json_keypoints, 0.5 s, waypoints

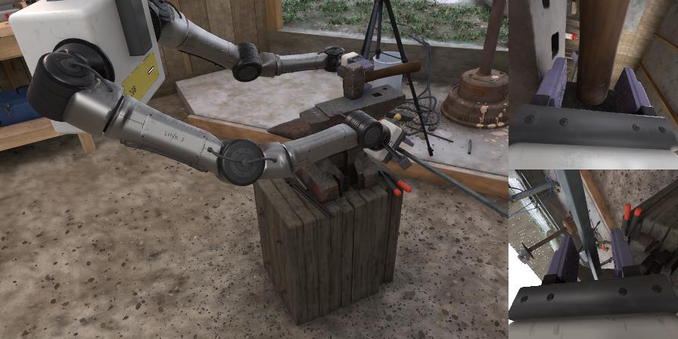R 722 84 778, 62 45 -64, -52 -38 -77, 42. L 652 441 833, 61 -79 -7, 5 -6 100, 62. Base. Camera 548 -928 1433, -18 80 -57, 98 15 -10
{"right": {"points": [648.1, 29.7, 855.4, 738.2, 96.2, 802.1, 705.9, 72.4, 754.3]}, "left": {"points": [578.4, 535.5, 842.0, 654.2, 439.0, 874.0, 650.2, 443.6, 792.2]}, "base": [0.0, 0.0, 0.000]}

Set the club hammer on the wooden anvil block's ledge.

{"right": {"points": [648.3, 31.7, 853.4, 727.5, 90.2, 784.0, 716.9, 82.4, 768.4]}, "left": {"points": [585.6, 526.8, 841.0, 661.5, 430.3, 872.9, 657.5, 434.9, 791.2]}, "base": [0.0, 0.1, 0.000]}
